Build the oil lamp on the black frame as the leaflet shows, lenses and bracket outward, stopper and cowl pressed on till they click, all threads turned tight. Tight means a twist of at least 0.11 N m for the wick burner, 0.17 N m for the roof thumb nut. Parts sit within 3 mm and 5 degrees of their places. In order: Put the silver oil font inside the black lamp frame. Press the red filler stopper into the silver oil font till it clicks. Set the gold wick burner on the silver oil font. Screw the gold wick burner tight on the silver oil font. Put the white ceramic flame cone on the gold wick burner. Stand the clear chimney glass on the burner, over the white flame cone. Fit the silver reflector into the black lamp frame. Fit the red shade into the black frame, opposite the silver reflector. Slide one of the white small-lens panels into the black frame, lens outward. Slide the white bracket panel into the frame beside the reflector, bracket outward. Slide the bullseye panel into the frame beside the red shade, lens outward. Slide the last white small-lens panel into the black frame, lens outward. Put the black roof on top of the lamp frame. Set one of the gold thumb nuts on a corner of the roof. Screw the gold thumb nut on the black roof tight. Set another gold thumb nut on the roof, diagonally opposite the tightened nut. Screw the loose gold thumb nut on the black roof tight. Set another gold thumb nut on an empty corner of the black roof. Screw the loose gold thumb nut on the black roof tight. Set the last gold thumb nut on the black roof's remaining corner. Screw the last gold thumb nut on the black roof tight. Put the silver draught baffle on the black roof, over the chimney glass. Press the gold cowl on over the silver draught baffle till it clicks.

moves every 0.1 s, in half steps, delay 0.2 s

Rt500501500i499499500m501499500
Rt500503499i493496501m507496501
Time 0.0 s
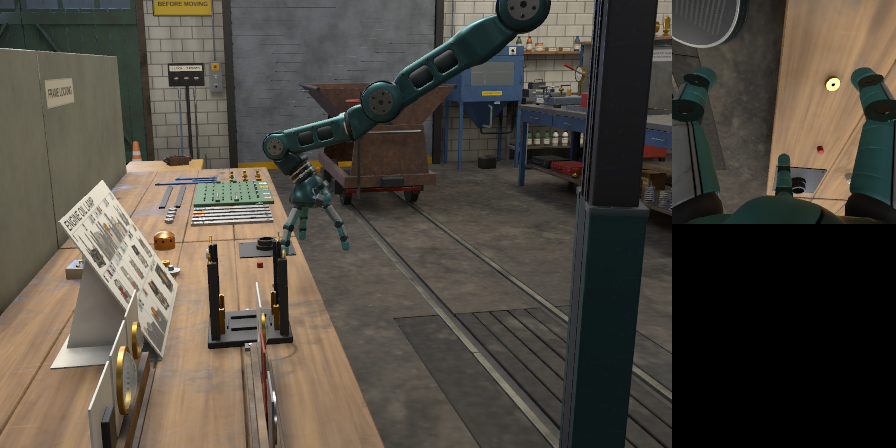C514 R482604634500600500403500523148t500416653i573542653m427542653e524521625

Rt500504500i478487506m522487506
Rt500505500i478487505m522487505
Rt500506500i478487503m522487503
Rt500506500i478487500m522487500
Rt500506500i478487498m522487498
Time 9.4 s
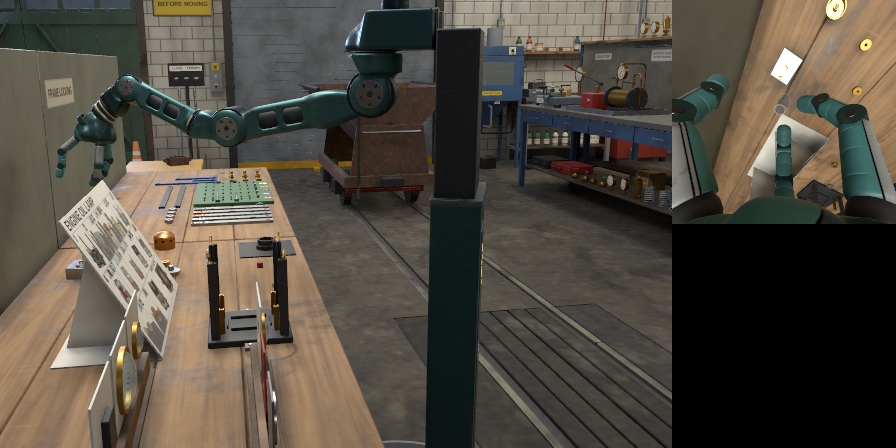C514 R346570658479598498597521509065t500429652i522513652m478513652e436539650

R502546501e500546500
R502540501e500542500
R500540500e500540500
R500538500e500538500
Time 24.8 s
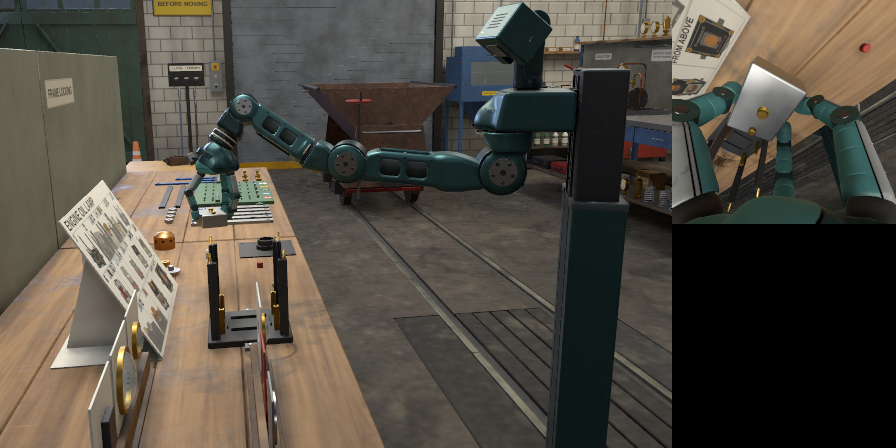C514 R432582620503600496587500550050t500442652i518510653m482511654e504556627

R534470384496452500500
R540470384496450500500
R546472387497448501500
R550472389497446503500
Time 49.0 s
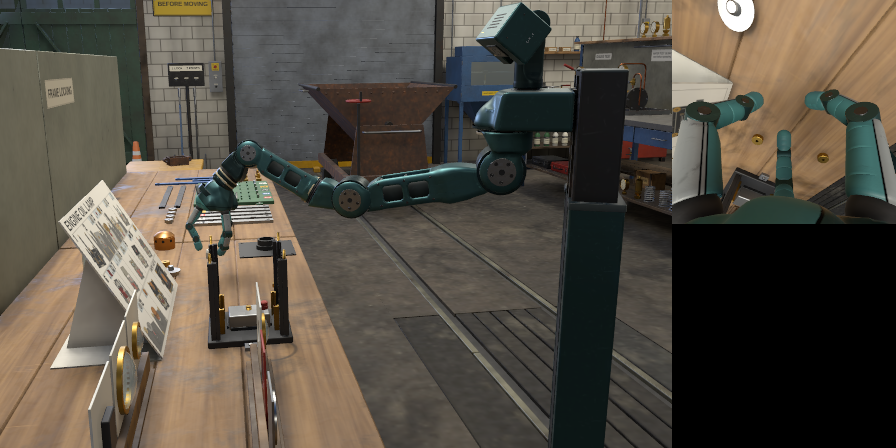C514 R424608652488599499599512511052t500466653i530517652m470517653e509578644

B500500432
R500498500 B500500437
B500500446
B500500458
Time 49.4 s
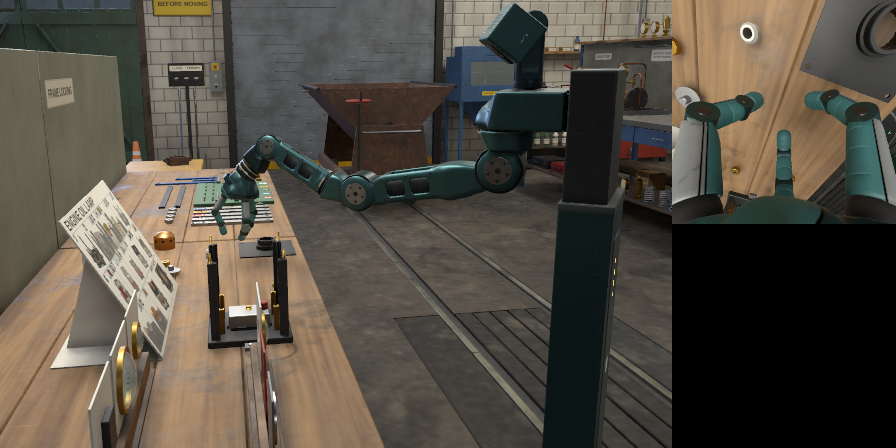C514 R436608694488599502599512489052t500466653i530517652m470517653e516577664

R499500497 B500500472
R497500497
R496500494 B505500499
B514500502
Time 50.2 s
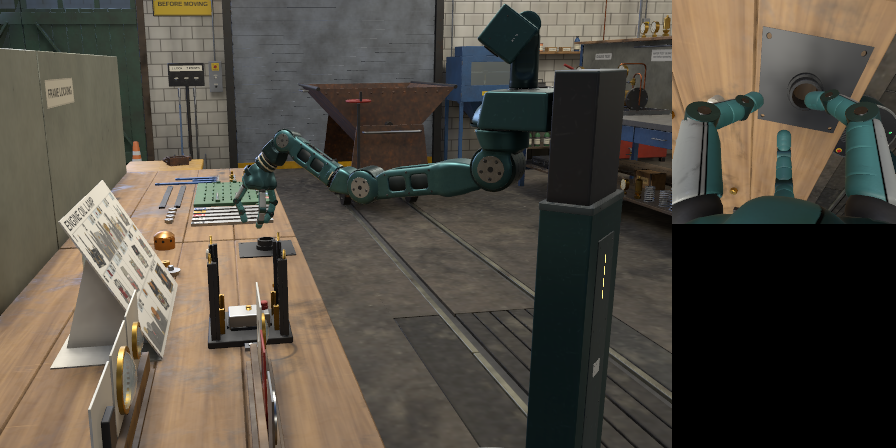C514 R438608712488599503597512480053t500466653i530517652m470517653e513577678

B555500500
B561500500
B564500500
R499502502 B567500500
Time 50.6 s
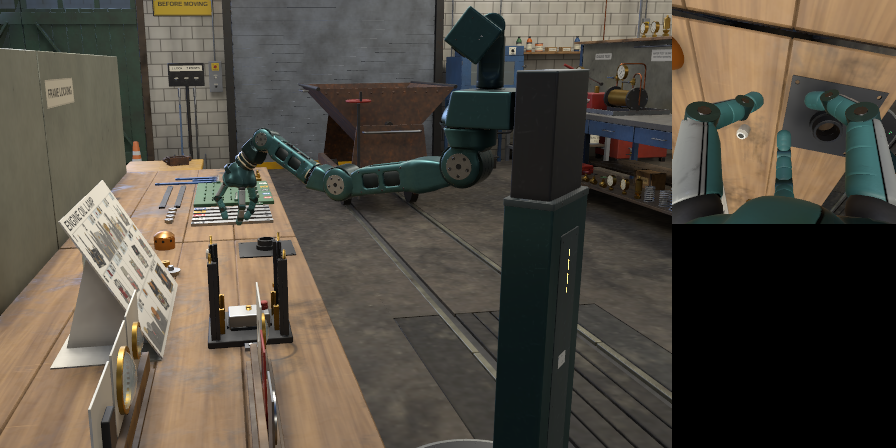C514 R420608726488599503597512480053t500466653i530517652m470517653e494577692

B568500500
B567500500
B565500500
B562500500
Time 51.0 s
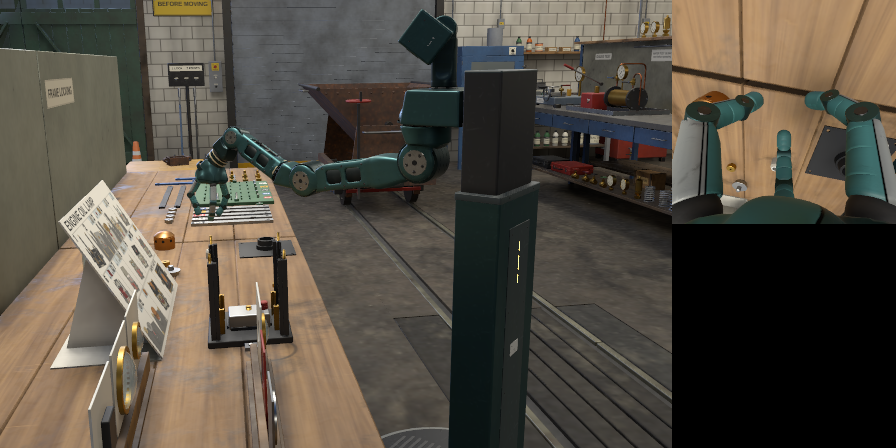C514 R396608744488599503597512480053t500466653i530517652m470517653e470577710

B557500500
B550500500
B543500500
B535500500
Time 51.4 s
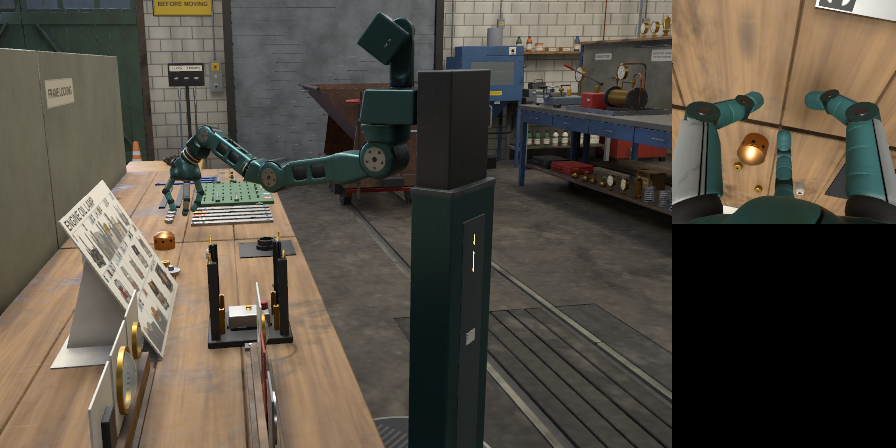C514 R374609760488599503597512480053t500466653i530517652m470517653e450577725

B526500500
B517500500
hold
B501500507
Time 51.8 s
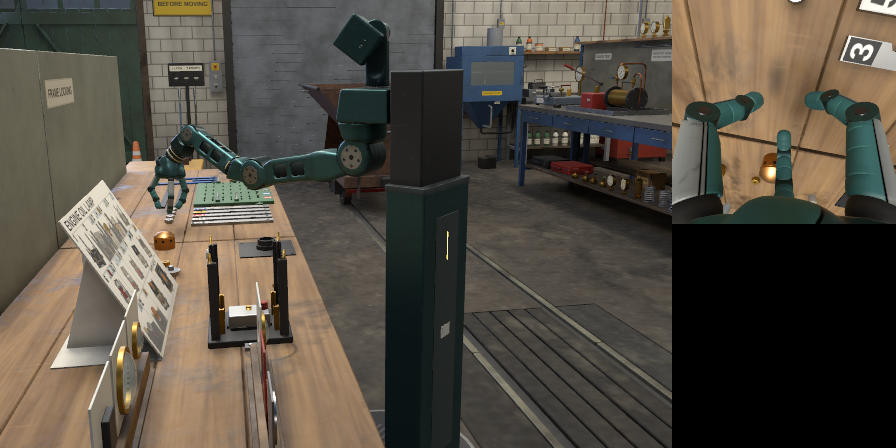C514 R363609768488599503597512480053t500466653i530517652m470517653e440577732

B500500521
B500500538
R495504498 B500500552
R495502496 B500500561
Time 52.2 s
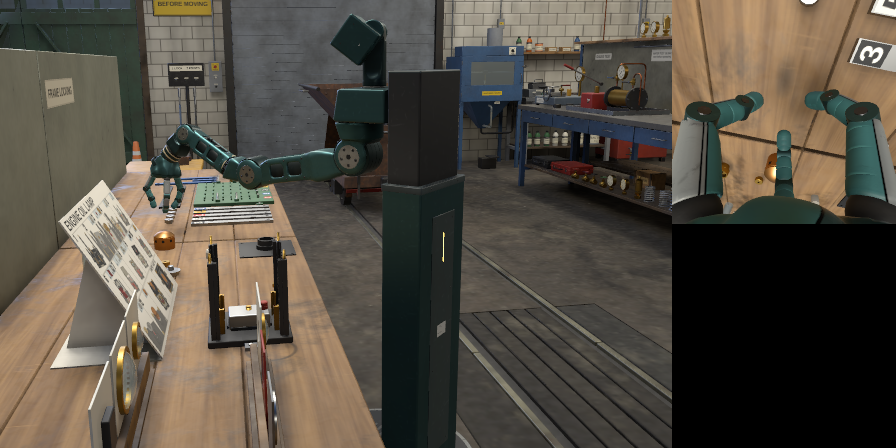C514 R359608762488599502598512484053t500466653i530517652m470517653e436577727

R500498496 B500500567
B500500568
B500500566
B500500559
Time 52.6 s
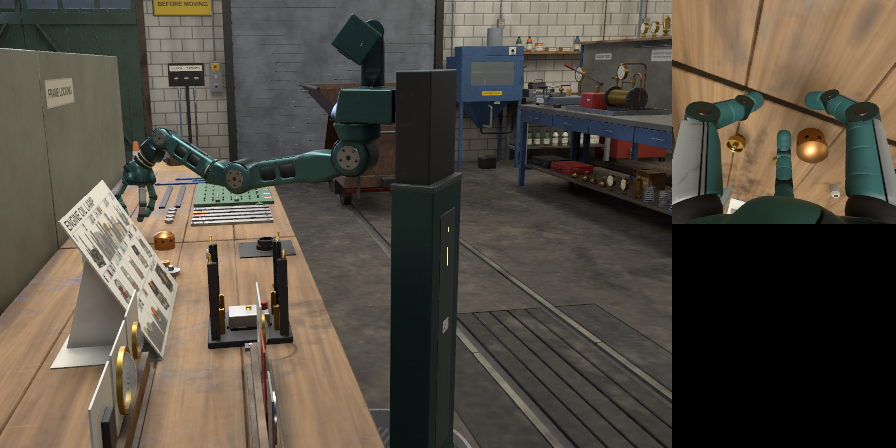C514 R346608728488599500599512503053t500466653i530517652m470517653e428577708

B500500548
B500500533
R501500503 B500500517
R501500507
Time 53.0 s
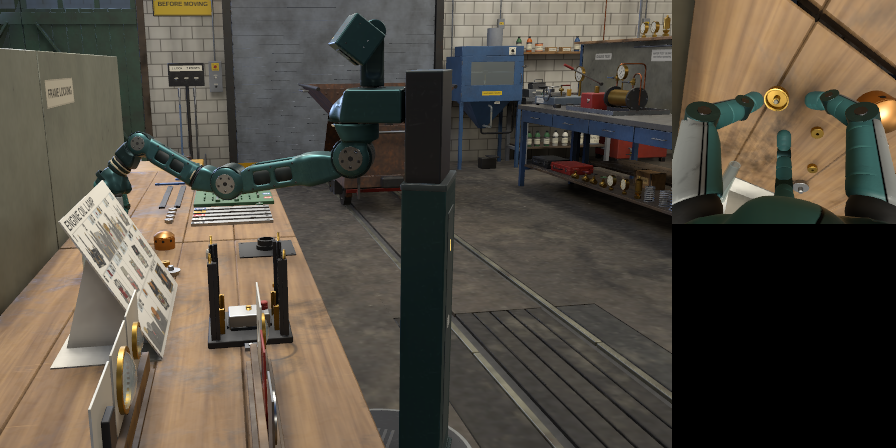C514 R340608696488599498597512519053t500466653i530517652m470517653e425577692

hold
hold
hold
hold
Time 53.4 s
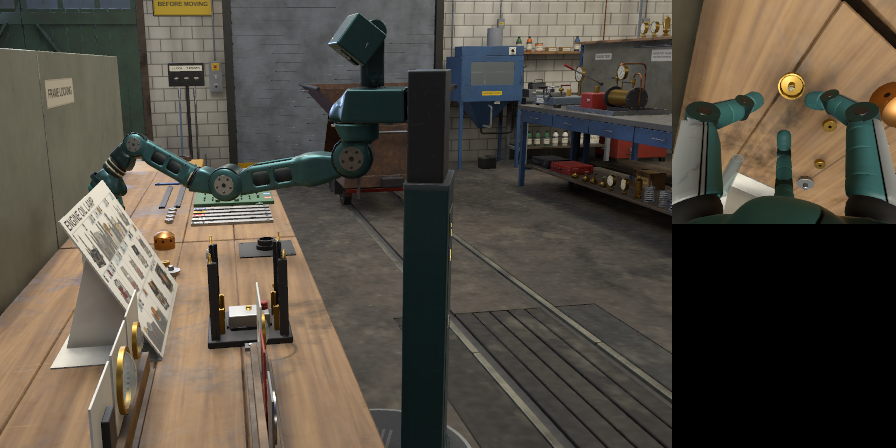C514 R340608694488599498597512521053t500466653i530517652m470517653e425577692

R503498512500502500500
R505496524
R503496519
hold
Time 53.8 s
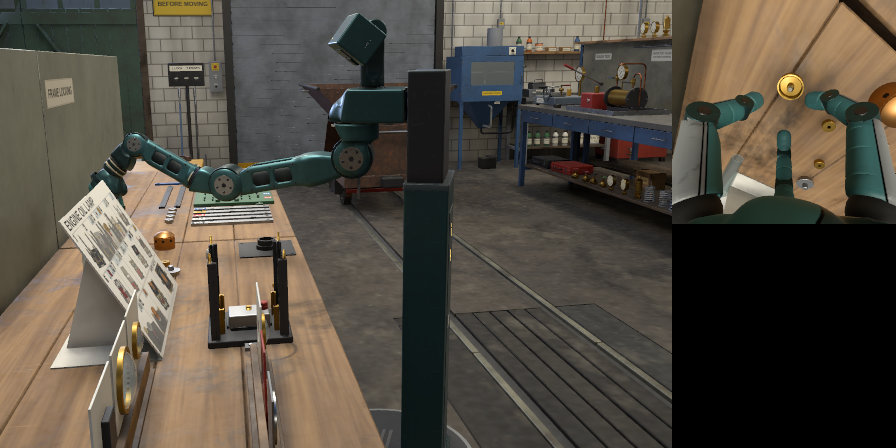C514 R340608696488599498597512520053t500466653i530517652m470517653e425578693

hold
hold
R500500500
R500504500
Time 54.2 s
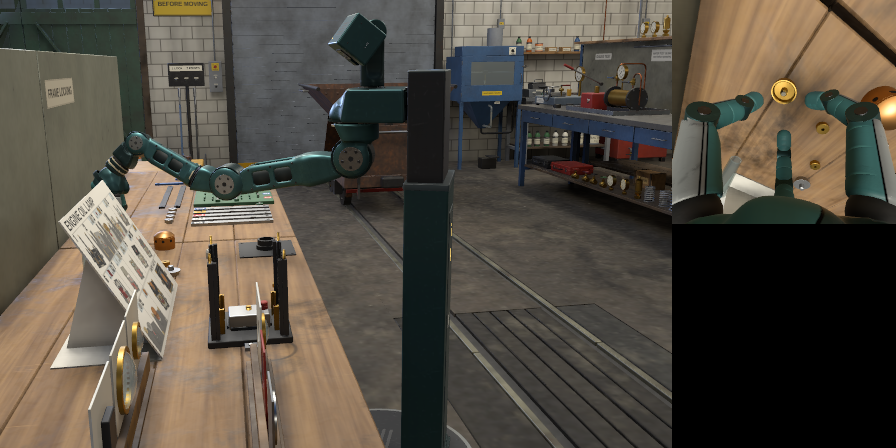C514 R341608697488599498597512520053t500466653i530517652m470517653e425577694

R497530501
R494556499
R492564499
R492556499499502502500
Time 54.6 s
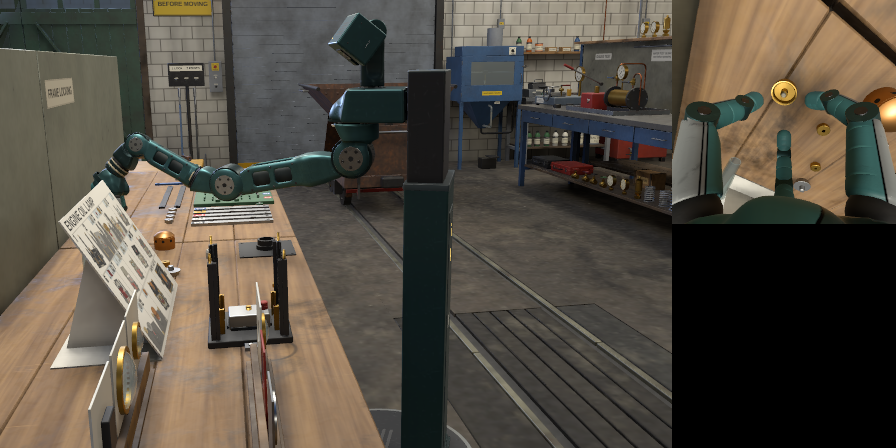C514 R340612697488599498597512520053t500466653i530517652m470517653e426580694

R496540498
R500524500500500500500
R500512500
hold
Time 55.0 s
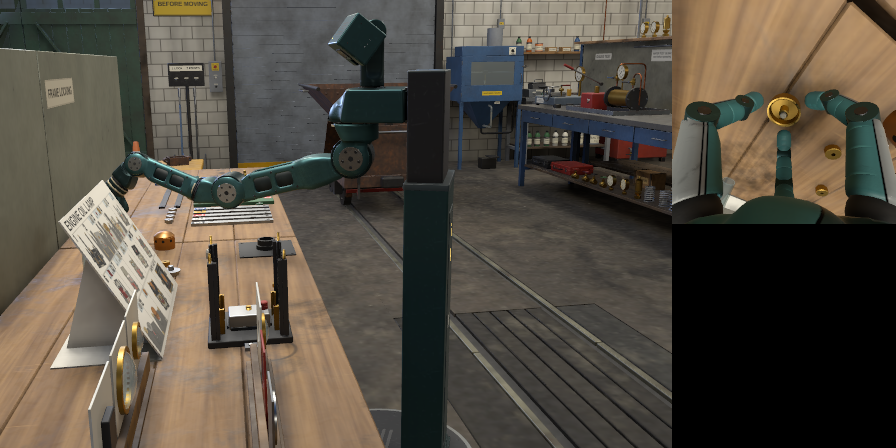C514 R339623697488599498597512519053t500466653i530517652m470517653e427583693

hold
hold
Rt500505500i496498500m505497500
hold
Rt500505500i496498500m505497500
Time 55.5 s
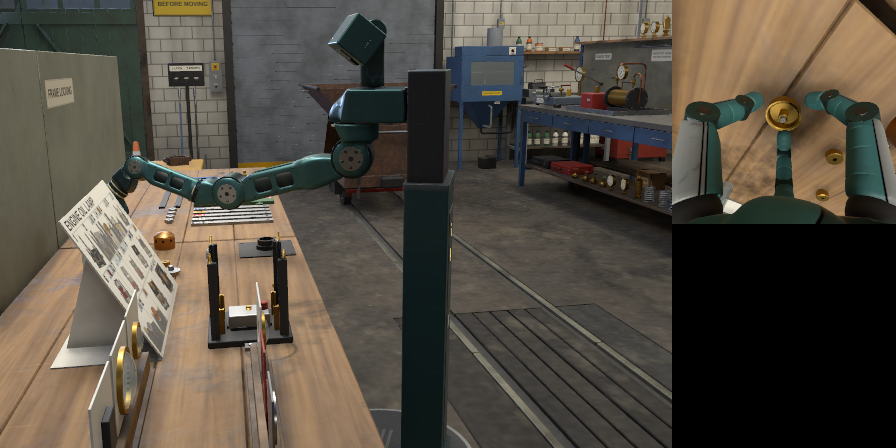C514 R339624697488599498597512519051t500467653i530517652m471517653e427584693

Rt500505500i496498500m505497500
Rt500505500i496498500m505497500
Rt500505500i496498500m505497500
Rt500500499i496498500m501500499
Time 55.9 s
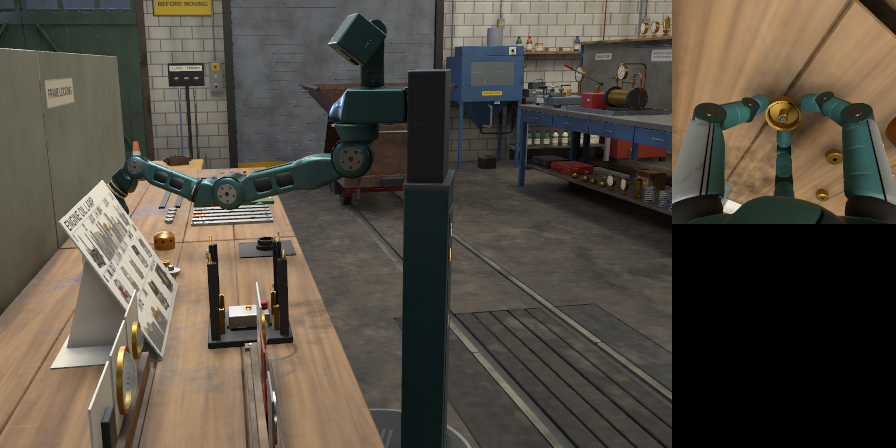C514 R339624697488599498597512519038t500473653i525514652m477513653e427584693

Rt500504499i497498499m505497498
Rt500510496i489494495m513492494
Rt500514495i486492493m517490492
hold
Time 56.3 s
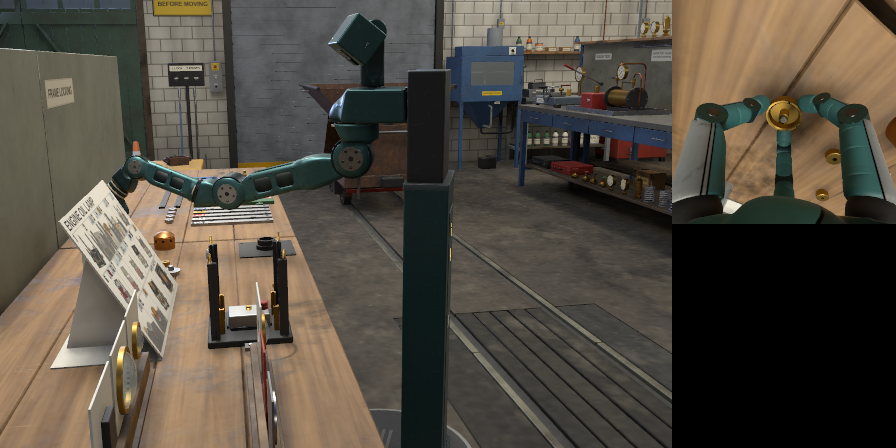C514 R339624697488599498597512519035t500474653i523513652m478513653e427584693

Rm515491493
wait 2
R500498500
R500492500e500496500
R500486500e500488500
R502478501e502480501
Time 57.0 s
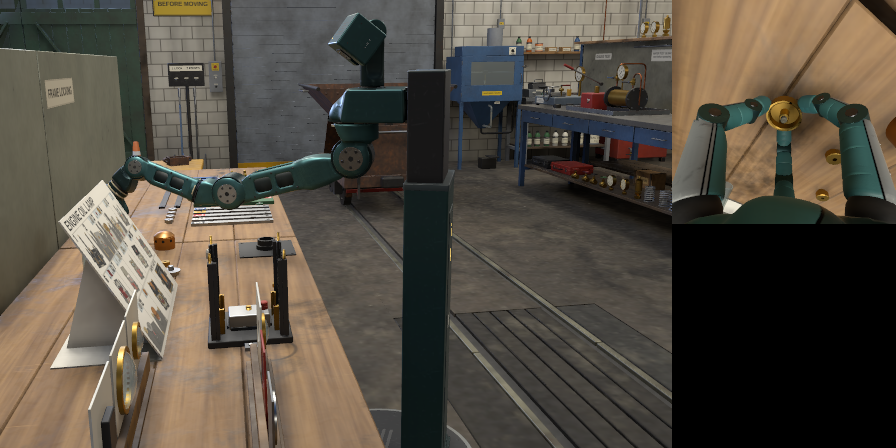C514 R339623697488599498597512519034t500475652i523513652m479512652e427583693

R502472501e502472501
R500466500e500466500
R500458500e500462500
R500452500e500458500
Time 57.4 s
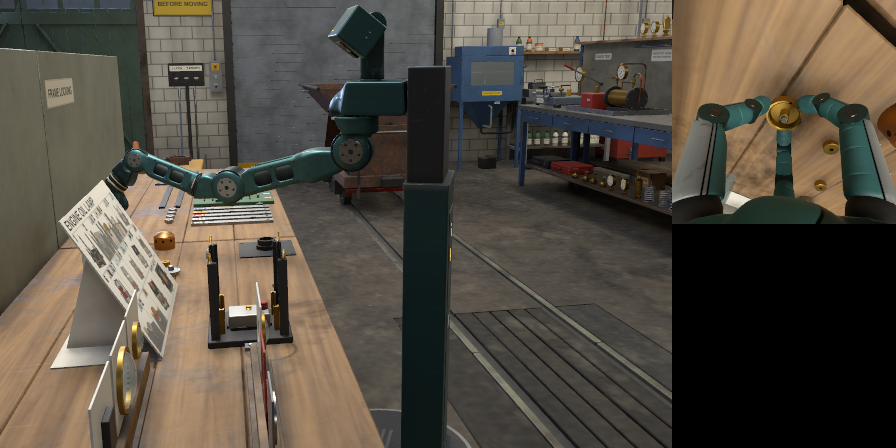C514 R339617697488599498597512519034t500475652i523513652m479512652e427577693

R500452500e500458500
R500460500e500462500
R500466500e500466500
R500468500e500468500
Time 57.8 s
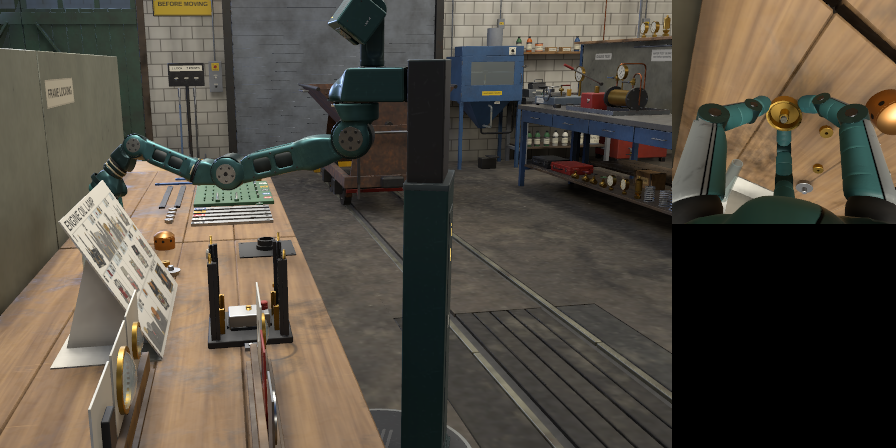C514 R339607697488599498597512519034t500475652i523513652m479512652e427568693

R500468500e500468500
R500466500e500468500
R500470500e500470500
R500472500e502470501
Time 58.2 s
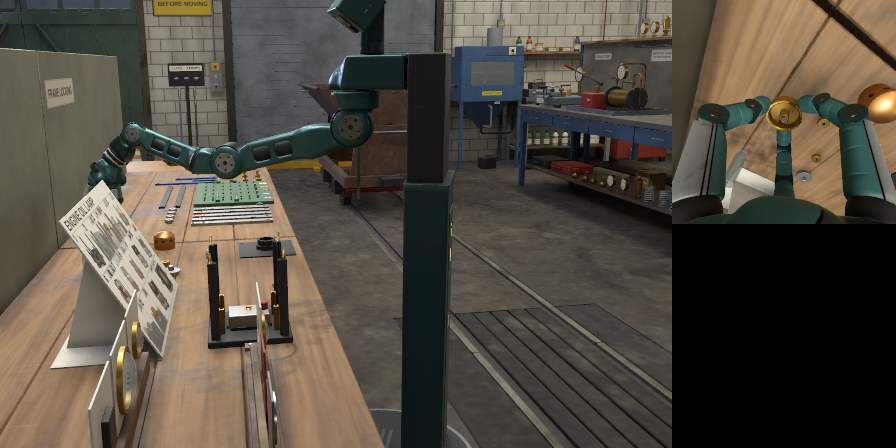C514 R339599697488599498597512519034t500475652i523513652m479512652e427561693

R500468500e502468501
R501464498e500466500
R501462498e500466500
R500466500e500466500
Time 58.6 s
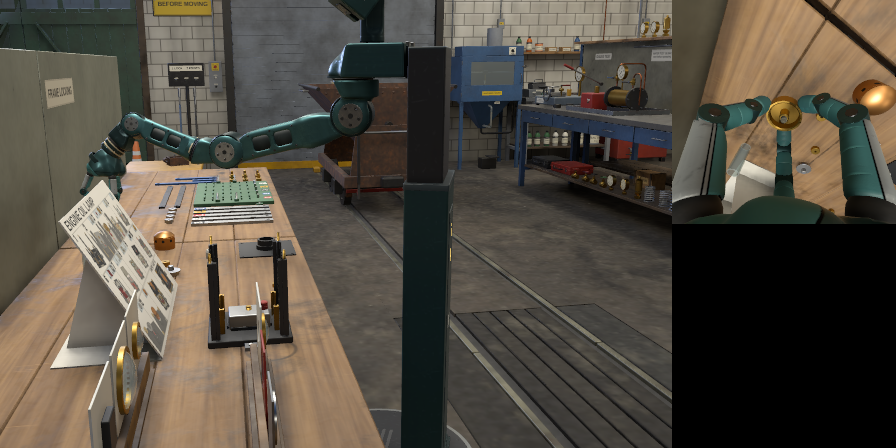C514 R339592697488599498597512519034t500475652i523513652m479512652e427554693

R500468500e502468501
R500466500e502466501
R500464500e500464500
R500464500e500466500
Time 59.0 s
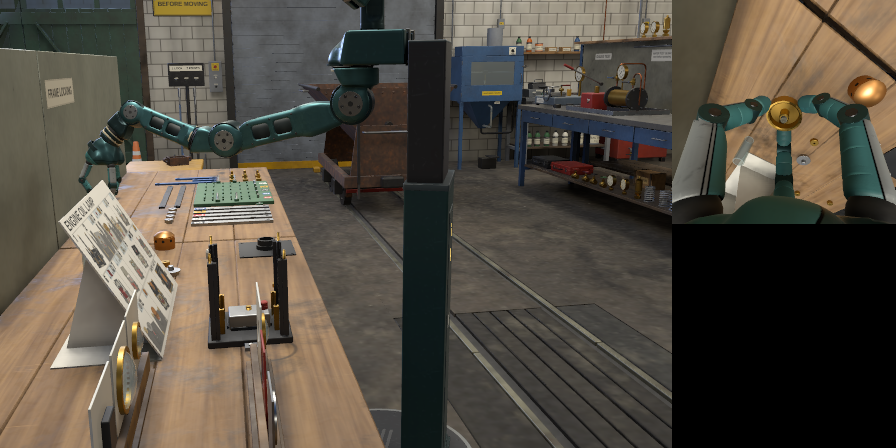C514 R339586697488599498597512519034t500475652i523513652m479512652e427547693

R502470501e502470501
R500464500e502464501
R500464500e500464500
R500464500e500466500
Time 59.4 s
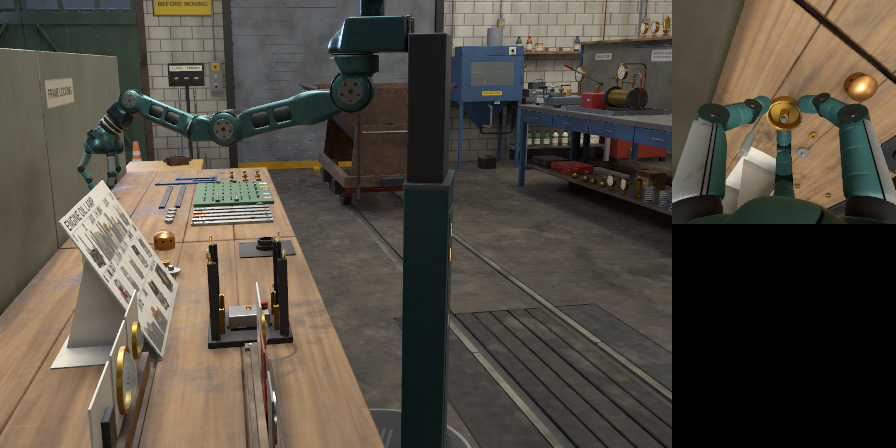C514 R339578697488599498597512519034t500475652i523513652m479512652e427539693

R500466500e502466501
R500464500e500464500
R500466500e502466501
R500464500e500466500
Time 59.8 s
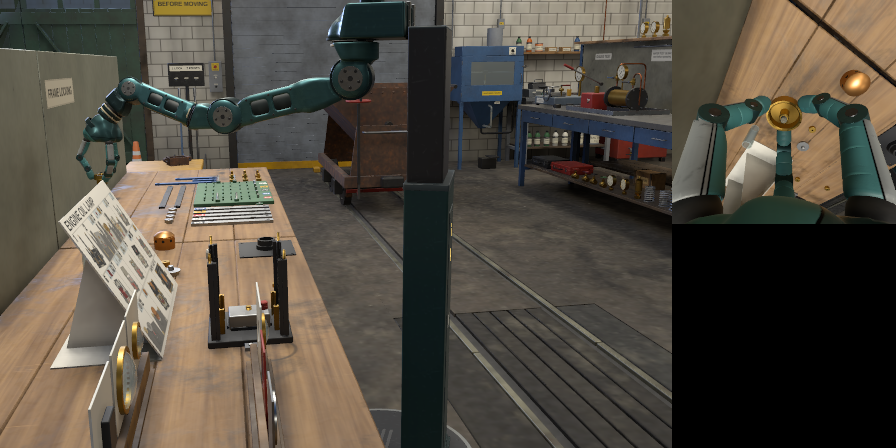C514 R339570697488599498597512519034t500475652i523513652m479512652e427531693

R500466500e500468500
R502470501e502470501
R502464501e502466501
R500462500e500462500
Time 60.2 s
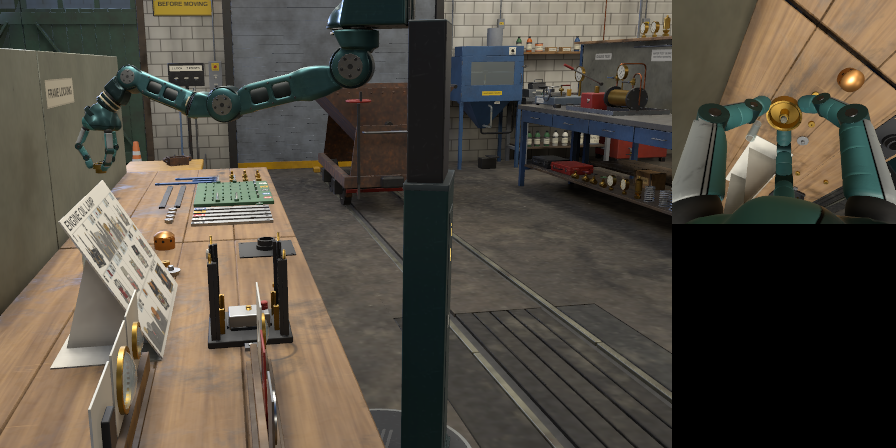C514 R339563697488599498597512519034t500475652i523513652m479512652e427524693

R500464500e500464500
R500466500e500466500
R500466500i487491493m514491493e500468500
R500470500e500470500
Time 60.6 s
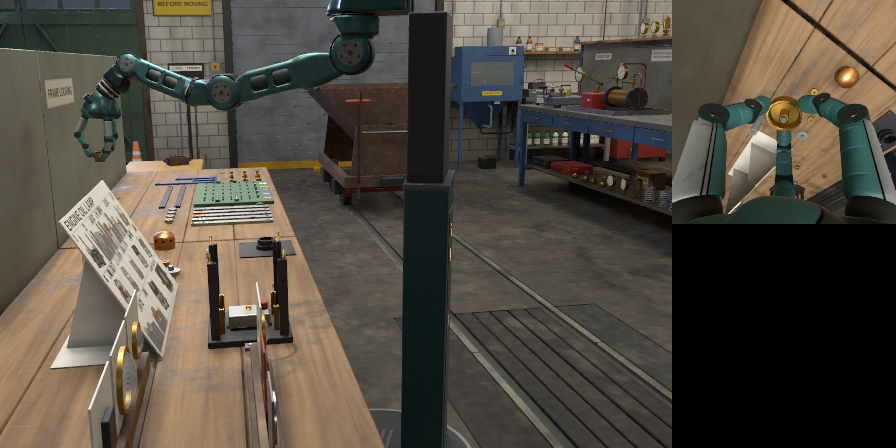C514 R339555697488599498597512519034t500475652i523513652m479512652e427516693

R500472500e502470501
R500466500e500466500
R500466500e503466499
R501464498e500464500
